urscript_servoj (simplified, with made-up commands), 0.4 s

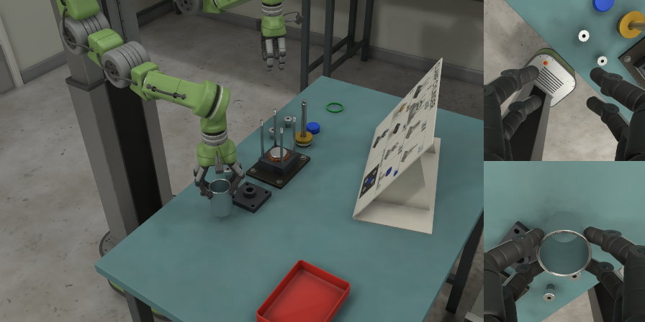R joints 7 2 61 35 138 121 -94, 557 -254 98, 0 0 -100, -71 -71 0, 39, tips 19 -28 146, 18 28 146, -18 27 146, -18 -27 146. L joints 0 -40 95 62 110 160 -116, 421 196 216, 0 0 -100, 70 -72 0, 52, tips 18 34 146, 18 -34 147, -18 -34 146, -18 34 146. Torso joints 831. Base. Camera 1219 -993 935, -49 62 -61, 81 59 -5
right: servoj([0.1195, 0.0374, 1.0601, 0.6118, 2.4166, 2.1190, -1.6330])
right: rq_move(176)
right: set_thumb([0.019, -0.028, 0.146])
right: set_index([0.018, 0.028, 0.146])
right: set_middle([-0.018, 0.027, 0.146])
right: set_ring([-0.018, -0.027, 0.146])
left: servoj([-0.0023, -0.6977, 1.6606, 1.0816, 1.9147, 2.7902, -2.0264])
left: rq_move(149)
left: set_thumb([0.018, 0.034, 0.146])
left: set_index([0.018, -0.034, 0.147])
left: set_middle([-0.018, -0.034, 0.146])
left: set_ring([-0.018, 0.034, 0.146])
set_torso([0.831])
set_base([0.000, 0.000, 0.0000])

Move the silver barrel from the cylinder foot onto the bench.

right: servoj([0.1289, 0.0491, 0.9882, 0.6225, 2.4627, 2.0335, -1.5942])
right: rq_move(206)
right: set_thumb([0.018, -0.017, 0.143])
right: set_index([0.019, 0.012, 0.142])
right: set_middle([-0.018, 0.014, 0.142])
right: set_ring([-0.017, -0.013, 0.143])
left: servoj([-0.0028, -0.6974, 1.6605, 1.0807, 1.9144, 2.7902, -2.0262])
left: rq_move(148)
left: set_index([0.018, -0.035, 0.147])
left: set_middle([-0.018, -0.035, 0.147])
left: set_ring([-0.018, 0.035, 0.146])
set_base([0.000, 0.000, -0.0002])
